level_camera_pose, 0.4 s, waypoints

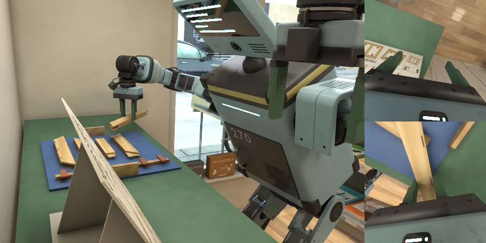R -210 305 1222, 1 100 -1, -94 1 33, 37. L 170 93 387, 0 100 0, 49 0 -87, 110. Base. Camera 388, 1 25 97, 100 -4 0
R448576556501600499406501533037 L543523347500600500549500413110 B500500500

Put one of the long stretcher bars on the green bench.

R430574558501600499440501580000
